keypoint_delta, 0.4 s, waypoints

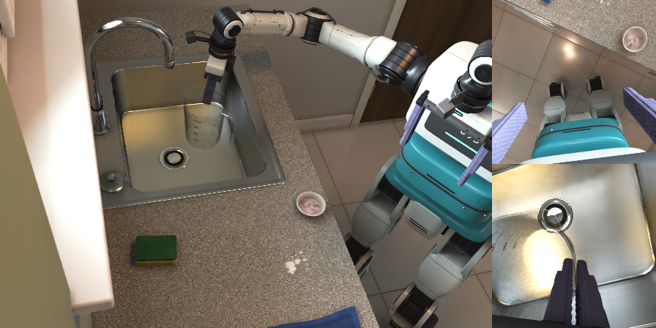R 12 1152 1152, -14 99 -6, 15 8 99, 5. L 477 854 730, 0 100 0, -73 0 68, 128. Camera 2101, 8 78 62, 99 -11 0

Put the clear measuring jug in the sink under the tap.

R454567504498499505497499495 L500500500
